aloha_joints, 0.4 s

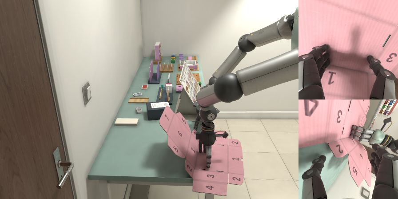R joints 59 48 -115 67 6 51 24, 516 -195 80, 9 91 -42, -38 42 83, 119, tips 0 -69 145, 23 68 147, 0 67 147, -23 68 147. L joints 70 9 -112 77 -60 -14 78, 466 25 20, 0 -1 -100, -18 98 -1, 98, tips 0 59 145, 23 -58 147, 0 -57 147, -23 -57 147. Torso joints 885. Base. Camera 430 1162 814, 24 -89 -40, -97 -24 -5
[1.216, 0.165, -1.954, 1.350, -1.056, -0.251, 1.366, 0.78, 0.000, 0.059, 0.145, 0.023, -0.058, 0.147, 0.000, -0.057, 0.147, -0.023, -0.057, 0.147, 1.021, 0.842, -2.000, 1.175, 0.098, 0.897, 0.420, 0.94, 0.000, -0.069, 0.145, 0.023, 0.068, 0.147, 0.000, 0.067, 0.147, -0.023, 0.068, 0.147, 0.885, 0.000, 0.000, 0.000]

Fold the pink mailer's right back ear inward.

[1.207, 0.146, -1.962, 1.319, -1.062, -0.245, 1.362, 0.80, 0.000, 0.059, 0.145, 0.023, -0.059, 0.147, 0.000, -0.060, 0.147, -0.023, -0.060, 0.146, 1.018, 0.823, -1.984, 1.230, 0.083, 0.823, 0.430, 0.94, 0.000, -0.070, 0.145, 0.023, 0.068, 0.147, 0.000, 0.067, 0.147, -0.023, 0.067, 0.147, 0.885, 0.000, 0.000, 0.000]
